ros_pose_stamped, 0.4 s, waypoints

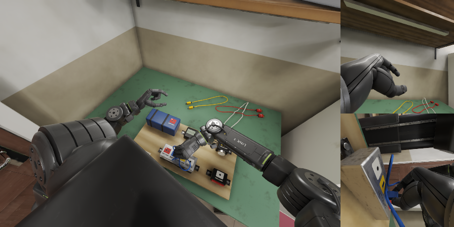R 274 157 75, -34 63 -70, -94 -21 27, 3, tips 6 26 103, 14 48 107, 6 37 54, -9 36 48, -18 35 44. L 375 306 240, 66 -68 -30, -67 -37 -64, 15, tips 13 -20 105, 13 -59 105, 6 -37 62, -8 -34 55, -18 -33 50. Base. Head 40 53. Camera 107 48 636, 46 39 -80, 65 -76 0
right_pose: {position: {x: 0.2741, y: 0.1572, z: 0.0751}, orientation: {x: -0.687, y: 0.614, z: 0.366, w: 0.132}}
right_gripper: {position: 0.0035}
right_thumb: {thumb_x: 0.0064, thumb_y: 0.0263, thumb_z: 0.1035}
right_index: {index_x: 0.0137, index_y: 0.0476, index_z: 0.1066}
right_middle: {middle_x: 0.0057, middle_y: 0.0373, middle_z: 0.0541}
right_ring: {ring_x: -0.0087, ring_y: 0.0356, ring_z: 0.0479}
right_little: {little_x: -0.0183, little_y: 0.0347, little_z: 0.0435}
left_pose: {position: {x: 0.3746, y: 0.3057, z: 0.2405}, orientation: {x: 0.578, y: -0.561, z: 0.592, w: 0.017}}
left_gripper: {position: 0.0147}
left_thumb: {thumb_x: 0.0130, thumb_y: -0.0203, thumb_z: 0.1046}
left_index: {index_x: 0.0126, index_y: -0.0585, index_z: 0.1052}
left_middle: {middle_x: 0.0056, middle_y: -0.0368, middle_z: 0.0621}
left_ring: {ring_x: -0.0084, ring_y: -0.0337, ring_z: 0.0554}
left_little: {little_x: -0.0180, little_y: -0.0330, little_z: 0.0501}
base: {forward: 0.0000, left: 0.0000, turn_left: 0.000}
head: {pan: 0.703, tilt: 0.928}

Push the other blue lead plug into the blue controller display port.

right_pose: {position: {x: 0.2752, y: 0.1529, z: 0.0777}, orientation: {x: -0.702, y: 0.605, z: 0.338, w: 0.164}}
right_gripper: {position: 0.0169}
right_thumb: {thumb_x: 0.0133, thumb_y: 0.0197, thumb_z: 0.1046}
right_index: {index_x: 0.0126, index_y: 0.0605, index_z: 0.1049}
right_middle: {middle_x: 0.0057, middle_y: 0.0359, middle_z: 0.0613}
right_ring: {ring_x: -0.0087, ring_y: 0.0346, ring_z: 0.0525}
right_little: {little_x: -0.0182, little_y: 0.0337, little_z: 0.0466}
left_pose: {position: {x: 0.3753, y: 0.3070, z: 0.2400}, orientation: {x: 0.578, y: -0.561, z: 0.592, w: 0.018}}
left_gripper: {position: 0.0144}
left_index: {index_x: 0.0126, index_y: -0.0583, index_z: 0.1051}
left_middle: {middle_x: 0.0055, middle_y: -0.0363, middle_z: 0.0617}
left_ring: {ring_x: -0.0085, ring_y: -0.0339, ring_z: 0.0558}
left_little: {little_x: -0.0177, little_y: -0.0332, little_z: 0.0499}
base: {forward: -0.0001, left: 0.0000, turn_left: 0.000}
